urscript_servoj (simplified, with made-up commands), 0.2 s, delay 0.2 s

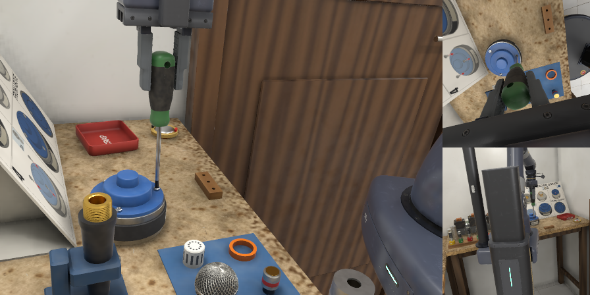R joints 9 26 89 0 65 56, 481 -64 219, 0 0 -100, -91 -42 0, 33. Torso joints 518. Camera 401 495 392, -1 -91 -42, -99 -3 11
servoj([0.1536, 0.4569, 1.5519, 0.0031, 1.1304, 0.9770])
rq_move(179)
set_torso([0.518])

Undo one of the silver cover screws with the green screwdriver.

servoj([0.1454, 0.4604, 1.5511, -0.0041, 1.1331, 0.0463])
rq_move(201)
